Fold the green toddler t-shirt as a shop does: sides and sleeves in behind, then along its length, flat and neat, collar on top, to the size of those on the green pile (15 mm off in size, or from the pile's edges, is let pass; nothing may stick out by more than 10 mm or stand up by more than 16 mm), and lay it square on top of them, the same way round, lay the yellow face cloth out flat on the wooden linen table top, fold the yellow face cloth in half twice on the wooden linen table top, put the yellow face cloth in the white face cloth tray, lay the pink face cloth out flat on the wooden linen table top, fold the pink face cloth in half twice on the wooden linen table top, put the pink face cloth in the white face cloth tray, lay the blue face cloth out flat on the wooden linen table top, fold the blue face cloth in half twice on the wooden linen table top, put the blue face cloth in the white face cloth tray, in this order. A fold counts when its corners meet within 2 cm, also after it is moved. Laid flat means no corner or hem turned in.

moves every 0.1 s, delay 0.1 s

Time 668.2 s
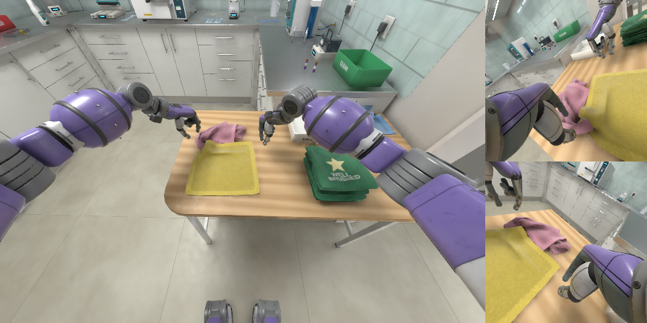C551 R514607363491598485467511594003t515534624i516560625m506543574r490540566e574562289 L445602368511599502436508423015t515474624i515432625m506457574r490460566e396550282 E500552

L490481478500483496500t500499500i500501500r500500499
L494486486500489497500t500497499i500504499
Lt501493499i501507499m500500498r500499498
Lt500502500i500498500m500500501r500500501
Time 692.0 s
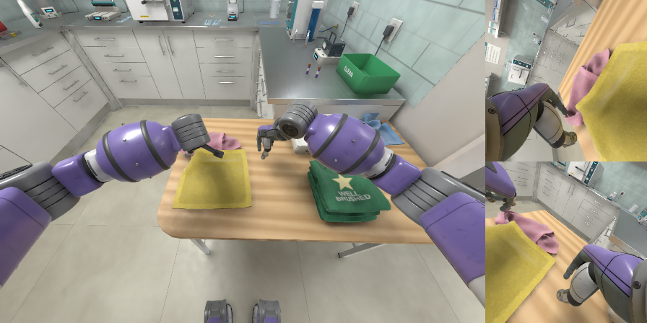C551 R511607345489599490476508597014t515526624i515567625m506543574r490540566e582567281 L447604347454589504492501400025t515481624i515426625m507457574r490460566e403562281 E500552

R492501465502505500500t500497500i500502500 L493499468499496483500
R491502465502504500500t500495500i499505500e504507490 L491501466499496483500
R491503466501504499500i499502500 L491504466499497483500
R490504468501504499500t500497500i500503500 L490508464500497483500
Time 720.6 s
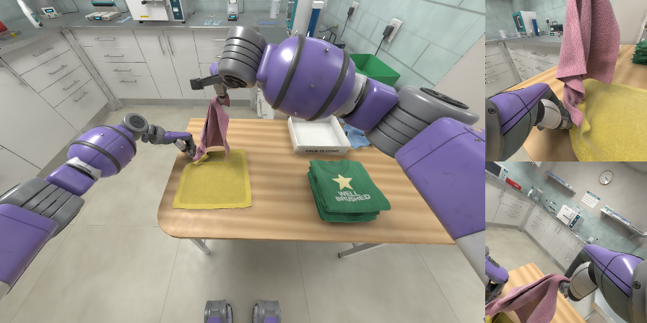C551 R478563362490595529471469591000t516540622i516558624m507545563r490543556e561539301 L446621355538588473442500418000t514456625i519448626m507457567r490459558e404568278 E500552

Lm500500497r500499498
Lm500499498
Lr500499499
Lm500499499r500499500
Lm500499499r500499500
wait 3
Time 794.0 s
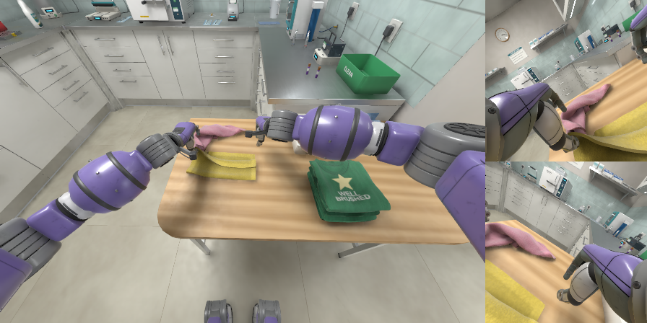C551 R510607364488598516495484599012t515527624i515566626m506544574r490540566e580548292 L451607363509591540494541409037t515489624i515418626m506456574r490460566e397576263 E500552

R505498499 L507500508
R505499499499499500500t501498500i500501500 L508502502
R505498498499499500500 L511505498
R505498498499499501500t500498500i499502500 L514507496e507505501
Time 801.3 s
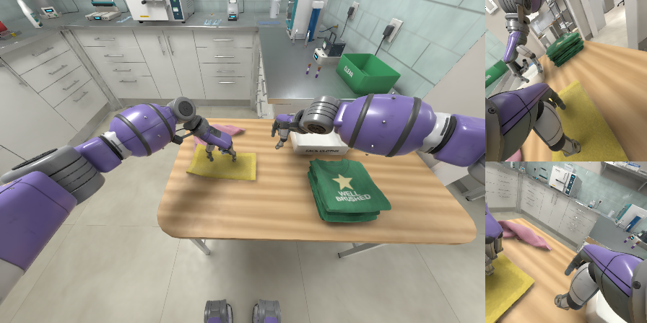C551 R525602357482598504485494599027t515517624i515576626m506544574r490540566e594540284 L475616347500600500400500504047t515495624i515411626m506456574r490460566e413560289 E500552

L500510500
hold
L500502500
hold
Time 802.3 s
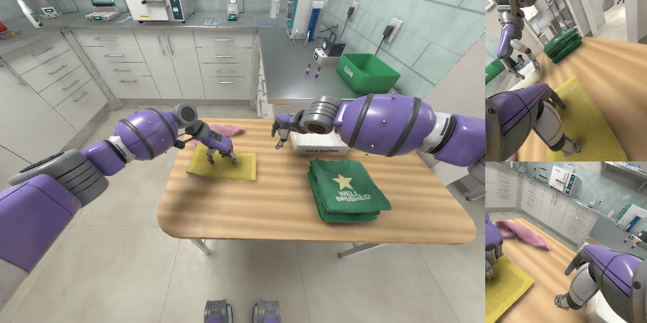C551 R525602357482598504485494599027t515517624i515576626m506544574r490540566e594540284 L475620347499600501400499503047t515495624i515411626m506456574r490460566e414562289 E500552

Lt500501500
hold
R500500500 L500503500
Lt500497500i500502500
L499503500t501491500i501508500m500500498r500500498
Lt501484500i501515500m500500497r500500497
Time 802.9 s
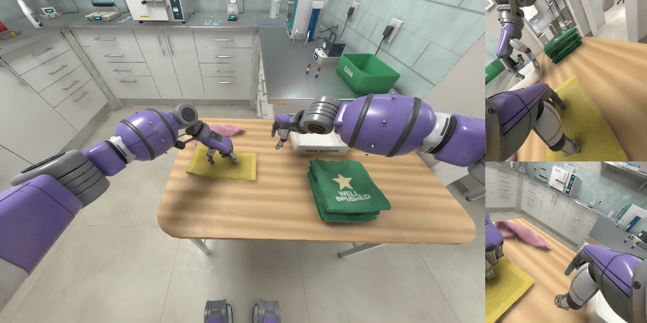C551 R525602357482598504485494599027t515517624i515576626m506544574r490540566e594540284 L475621347500600501400500504047t515495624i515411625m506456574r490460566e415562289 E500552

Lt501484499i501516499m500500497r500500497
Lt501487499m500500497r500500497
L498503500t500492499i500508499m500500497r500500497
Lt500496500i500503500r500500498
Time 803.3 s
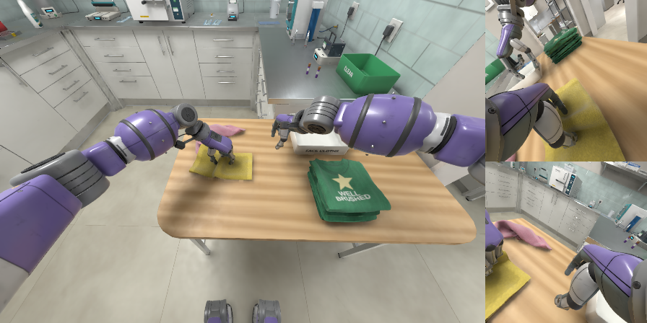C551 R525602357482598504485494599027t515517624i515576626m506544574r490540566e594540284 L475621347500600501400500504024t516480624i516426625m506456570r490460562e415562289 E500552

Lt500503501i500497501m500500501r500500501
L498503500t500510501i500491501m500500504r500500505
Lt499512501i499489501m500500505r500500505
Lt499512500i499489500
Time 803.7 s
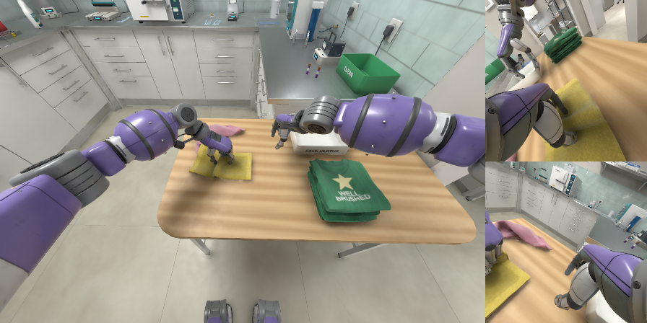C551 R525602357482598504485494599027t515517624i515576626m506544574r490540566e594540284 L475621347500600501400500504028t516483624i515423625m506456572r490460564e415562289 E500552

Lt499510500i499491500
L500503499i500493499
Lt500505500
Lt501499500i501499500
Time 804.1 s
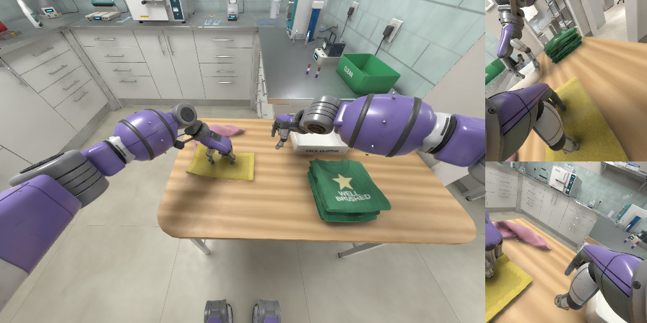C551 R525602357482598504485494599027t515517624i515576626m506544574r490540566e594540284 L475621347500600501400500504042t514492625i515414625m506456574r490460566e414562289 E500552

L499503500t501490499i501509500m500500499r500500499
L498503500t501481499i501517500m500500497r500500497
Lt502477497i502522498
Lt502481497i502519497m500500497r500500497
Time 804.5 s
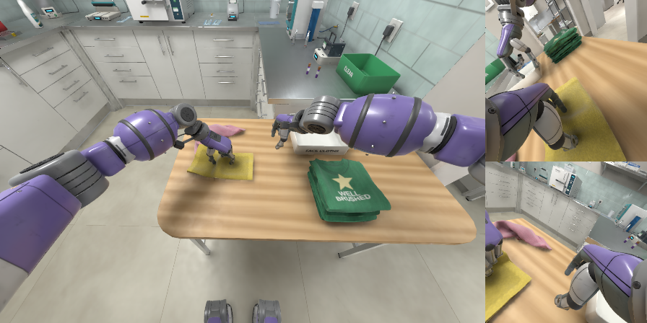C551 R525602357482598504485494599027t515517624i515576626m506544574r490540566e594540284 L475621347500600501400500504027t515482624i515424625m506456572r490460564e414562289 E500552

Lt501489498i501510498m500500497r500500497
Lt500497500i500503500m500500498r500500498
L499502500t499506502i499494502m500500501r500500501
Lt499514502i498487502m500501504r500500504
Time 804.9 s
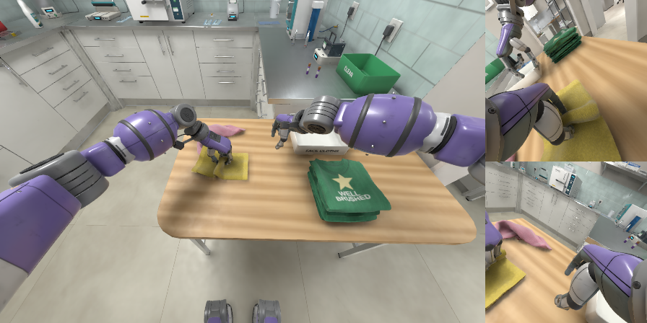C551 R525602357482598504485494599027t515517624i515576626m506544574r490540566e594540284 L474621347500600501400500504008t516469622i517436623m506456569r490460561e414562289 E500552

Lt499516502i498485502r500500505
Lt500515501i499486501m500500503
L499503499t500512501i499489501
Lt500509501i500491501
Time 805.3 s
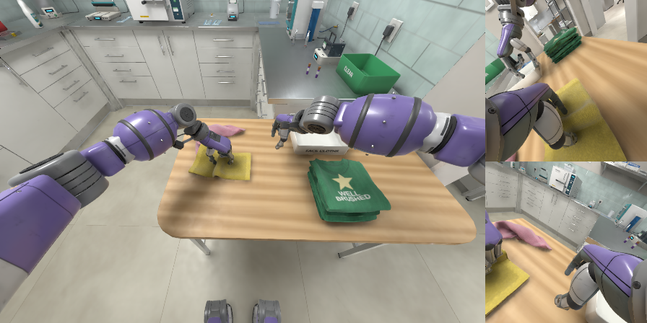C551 R525602357482598504485494599027t515517624i515576626m506544574r490540566e594540284 L474621347500600501400500504028t515483624i515423625m506457573r490460566e414562289 E500552

Lm500500501
L499503500t500499500i500498500
Lt501489499i501508499m500500499r500500499
Lt501481498i501516498m500500497r500500497
Lt501476496i502522496
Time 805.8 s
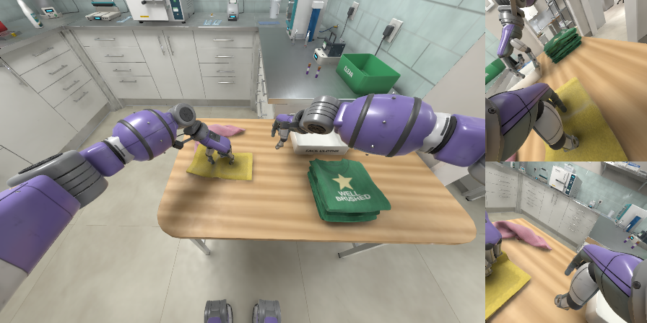C551 R525602357482598504485494599027t515517624i515576626m506544574r490540566e594540284 L474621347500600501400500504034t515487624i515419625m506457574r490460566e414562289 E500552

L499503500t501480496i502518496m500500497r500500497
Lt501490498i501509499m500500497r500500497
L499502500t500498500i500502500m500500498r500500498
L499502499t500505502i499496502m500500501r500500501
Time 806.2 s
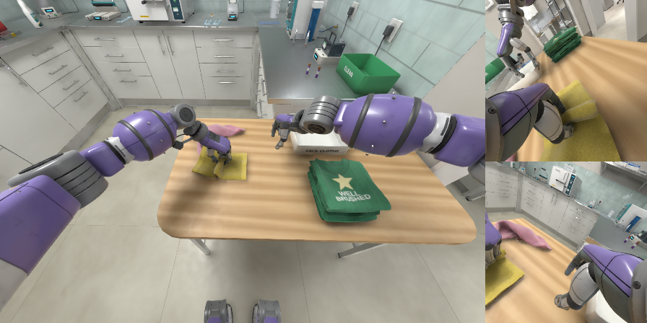C551 R525602357482598504485494599027t515517624i515576626m506544574r490540566e594540284 L474621347499600501400499504002t516465621i517439622m506457570r490460562e414562289 E500552

L498503499t499512502i498490502m500500502r500500504
Lt499514502i498488502m500500502r500500505
L499503500t500514502i499488502m500500502r500500503
Lt500512502i499489502m500500502
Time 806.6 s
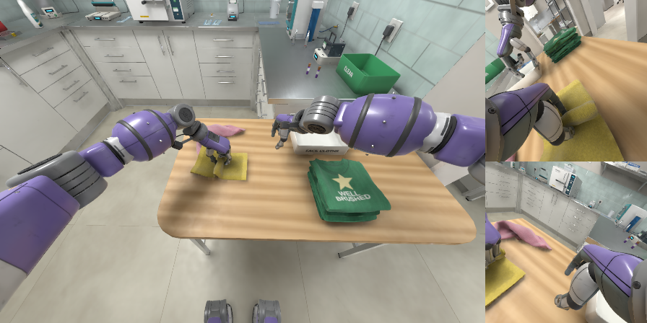C551 R525602357482598504485494599027t515517624i515576626m506544574r490540566e594540284 L473621347500600501400500504013t515472623i516434624m506457571r490460565e414562288 E500552

Lt500510501i499491501m500500502
Lt500507501i499492501m500500502
Lt500503501i499496501
L499503500t500494500i500503500
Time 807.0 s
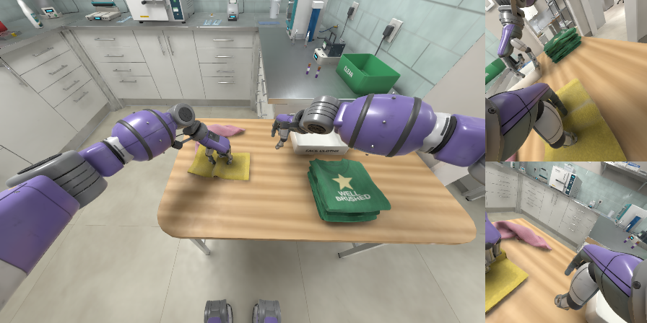C551 R525602357482598504485494599027t515517624i515576626m506544574r490540566e594540284 L473621347500600501400500504027t515483624i515425625m506457574r490460566e414562289 E500552

Lt501486498i502512498m500500498r500499498
Lt502479496i503519496m500500497r500500497
Lt502480495i503519495m500500497r500500497
L499502499i501512497m500500497r500500497
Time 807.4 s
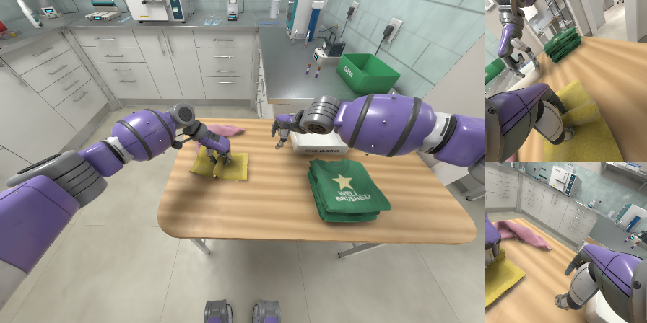C551 R525602357482598504485494599027t515517624i515576626m506544574r490540566e594540284 L473621347500600501400500504005t516468622i517438623m506457571r490460564e414562288 E500552

L498502499t500493499i500506499m500500497r500500497
Lt500498500i500502500m500500497r500500497
L498503500t500500501i499501501m500500497r500500497
Li499500501m500500497r500499497
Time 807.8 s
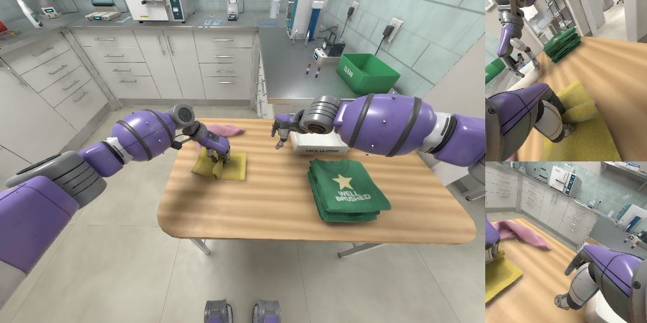C551 R525602357482598504485494599027t515517624i515576626m506544574r490540566e594540284 L473621347500600501400500504001t515465622i516440624m507457567r490460559e413562288 E500552

Lt500502501i499499501m500499498
Lm500499500r500499500
Lr500500502
Lt500504501i499497501m500500504r500500504
Lt500506501i499494501m500500504r500501506
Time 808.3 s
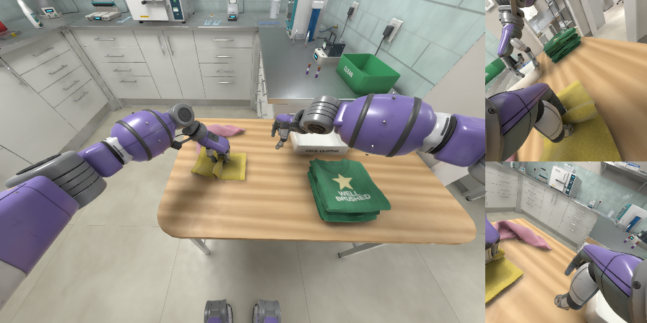C551 R525602357482598504485494599027t515517624i515576626m506544574r490540566e594540284 L473621347500600501400500504003t515466623i516440624m507456566r490459559e413562288 E500552

Lt500507501i499494501r500501506
Lt500507501i499493501m500500502
Lt500506501i499494501m500500502
L498503500t500499501i500499501m500500504
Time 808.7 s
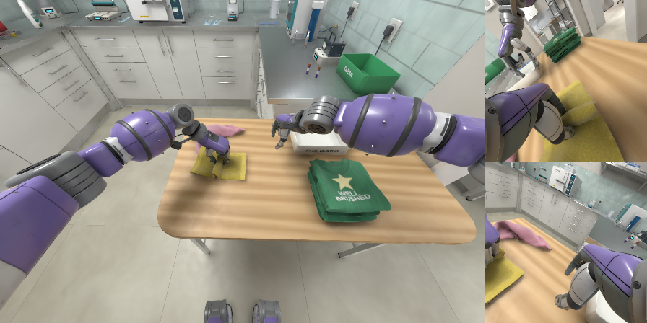C551 R525602357482598504485494599027t515517624i515576626m506544574r490540566e594540284 L473621347500600501400500504010t515471624i515436625m507456571r490460566e413562288 E500552

Lt501494499i501504499m500500502r500500499
Lt501489498i501509498m500500498r500500497
Lt501490497i501510497
Lt501487496i502512496m500500497r500500497
L498503500i502511496m500500497r500500497
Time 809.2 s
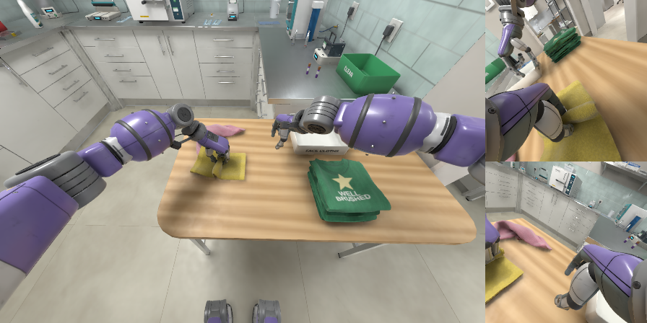C551 R525602357482598504485494599027t515517624i515576626m506544574r490540566e594540284 L472621347500600501400500504002t515465623i516440624m507456570r490460563e413562288 E500552

Lt501487496i502513496m500500497
L498503500i502514495m500500497r500500497
L498504500t501487495m500500497
L497504500t502486495i503515495m500500497r500499497
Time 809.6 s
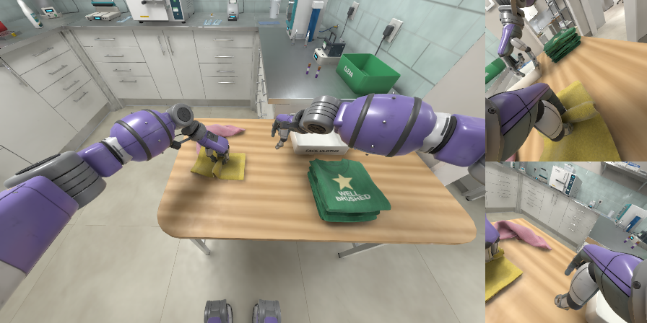C551 R525602357482598504485494599027t515517624i515576626m506544574r490540566e594540284 L472621347500600501400500504000t515463623i516441624m507456567r490460559e413562288 E500552

Lm500500497
L497503500i502515495m500499498r500499498
Lt501485495r500499499
L497504499i502515494
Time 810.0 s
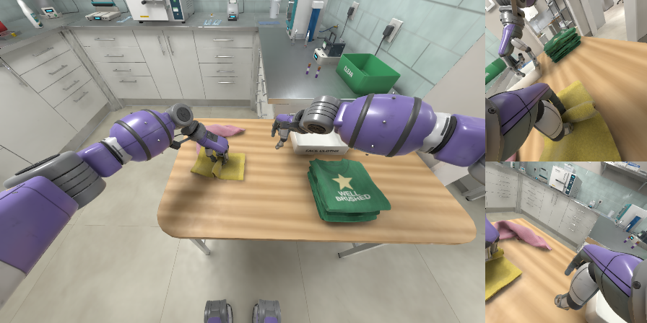C551 R525602357482598504485494599027t515517624i515576626m506544574r490540566e594540284 L472621347500600501400500504000t515463623i516441624m507455563r490458557e413562288 E500552

L497504500i503516494r500499499
L497504500
hold
L497504499
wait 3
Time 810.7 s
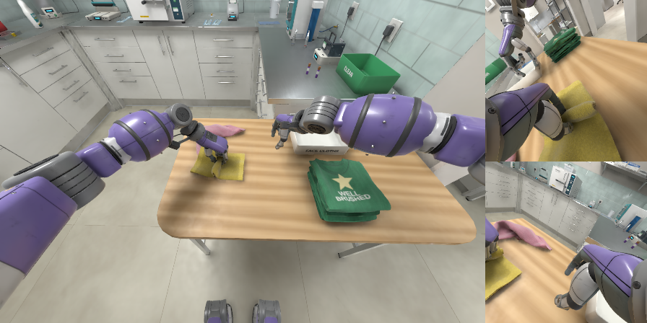C551 R525602357482598504485494599027t515517624i515576626m506544574r490540566e594540284 L471621347500600501400500504000t516462623i517441624m507455563r490457556e413562288 E500552

hold
L498498500
L496496499
L494493499499499500500
L494490500
L495486501
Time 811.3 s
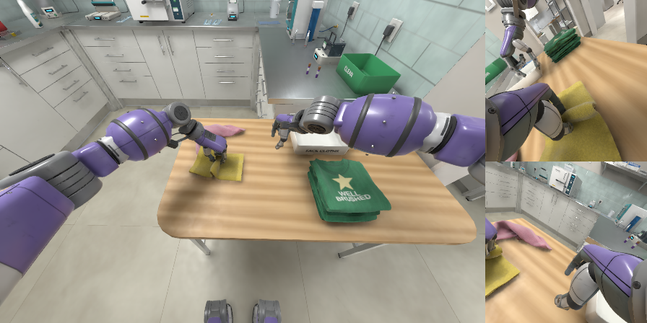C551 R525602357482598504485494599027t515517624i515576626m506544574r490540566e594540284 L470620347500600500400500503000t516462623i517441624m507455563r490457556e412561287 E500552

R500500500 L495485501
L494485500
L492485500
L491484501499500500500
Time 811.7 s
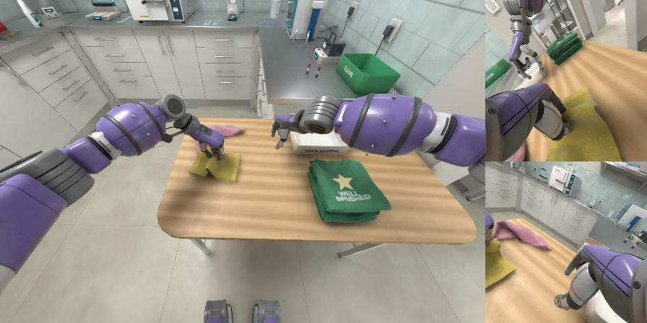C551 R525602357482598504485494599027t515517624i515576626m506544574r490540566e594540284 L467613347500600500400500503000t516462623i517441624m507455563r490457556e408558287 E500552

L490483501
L490484501
L490485501
L489485501
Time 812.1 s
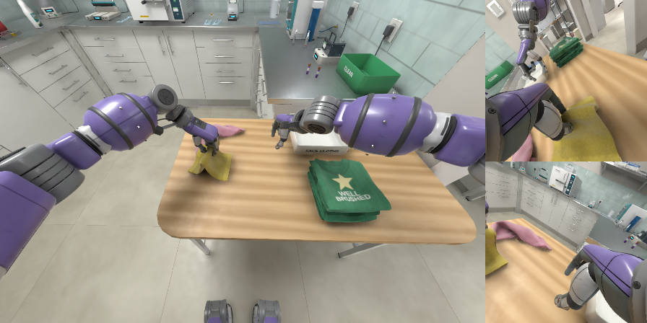C551 R525602357482598504485494599027t515517624i515576626m506544574r490540566e594540284 L464607347500600499400500503000t516462623i517441624m507455563r490457556e406556287 E500552

L489485502
L490486501
L491487501
L491488500
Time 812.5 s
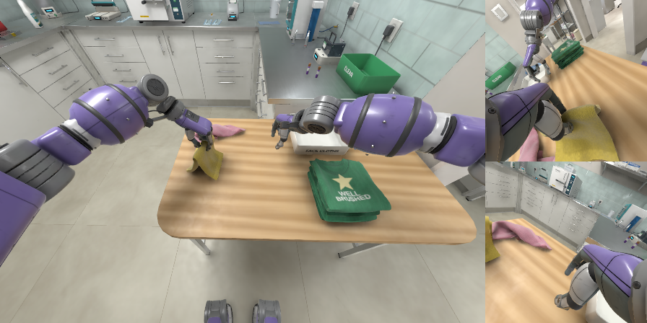C551 R525602357482598504485494599027t515517624i515576626m506544574r490540566e594540284 L460601348500600499400500503000t516462623i517441624m507455563r490457556e404553287 E500552

L492489501
L493491501
L494493500
L496496500
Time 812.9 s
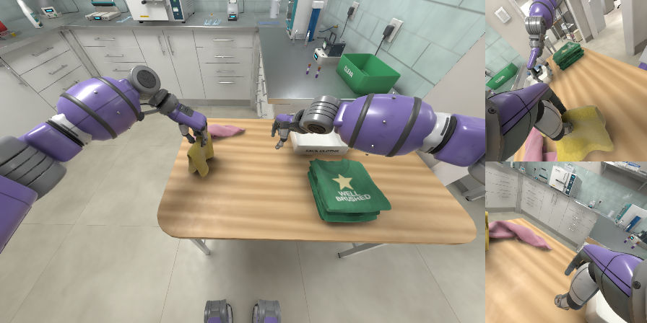C551 R525602357482598504485494599027t515517624i515576626m506544574r490540566e594540284 L456596348500600499400500503000t516462623i517441624m507455563r490457556e402551286 E500552

hold
L500500500
hold
hold
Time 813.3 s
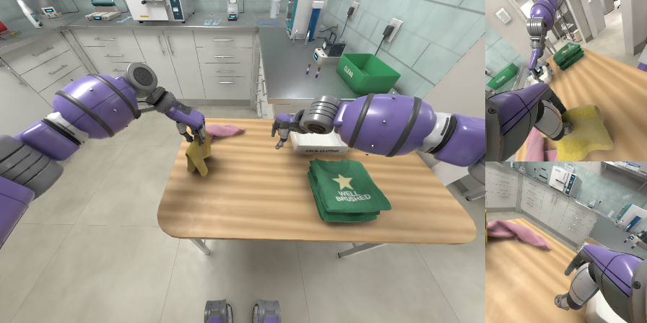C551 R525602357482598504485494599027t515517624i515576626m506544574r490540566e594540284 L455595348500600499400500503000t516462623i517441624m507455563r490457556e402551286 E500552

hold
hold
hold
hold
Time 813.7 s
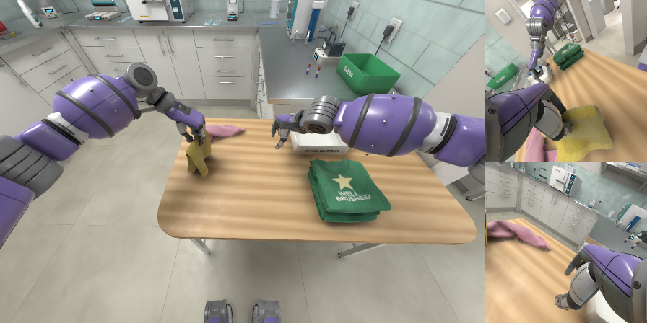C551 R525602357482598504485494599027t515517624i515576626m506544574r490540566e594540284 L455595348500600499400500503000t516462623i517441624m507455563r490457556e402551286 E500552

hold
hold
hold
hold
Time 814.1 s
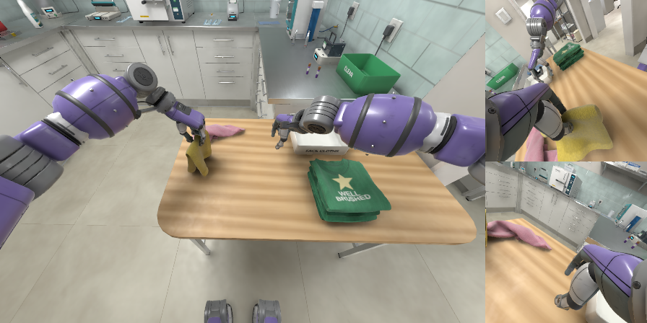C551 R525602357482598504485494599027t515517624i515576626m506544574r490540566e594540284 L455595348500600499400500503000t516462623i517441624m507455563r490457556e402551286 E500552

hold
hold
hold
hold
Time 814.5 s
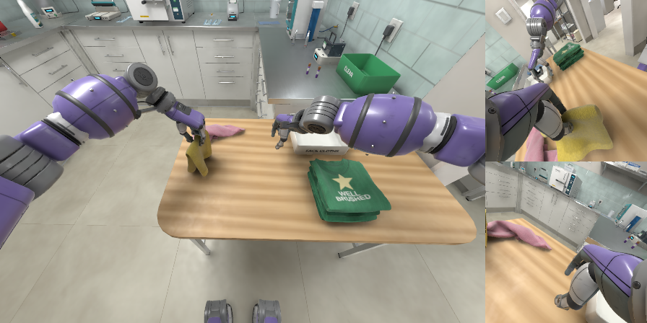C551 R525602357482598504485494599027t515517624i515576626m506544574r490540566e594540284 L455595348500600499400500503000t516462623i517441624m507455563r490457556e402551286 E500552

hold
hold
L502500500500501504500e501494503
L504500500500501508500
